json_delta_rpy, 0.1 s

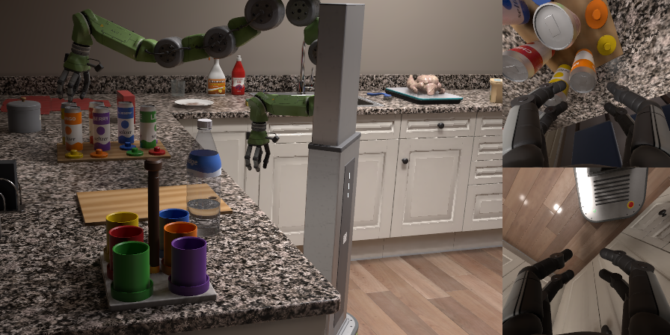R 247 -200 809, 0 0 -100, 12 99 0, 40, tips 18 -28 147, 18 28 146, -18 28 146, -18 -28 146. L 733 323 1119, 24 4 -97, -13 99 1, 60, tips 19 38 147, 18 -38 146, -18 -38 146, -18 38 146. Base. Camera -656 2092 1471, 36 -89 -26, -92 -38 3

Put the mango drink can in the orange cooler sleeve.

{"right": {"grip": 0.32}, "left": {"position": {"x": 0.0, "y": -0.2, "z": -0.9}, "rotation": {"roll": 0.0, "pitch": -0.3, "yaw": -0.3}}}
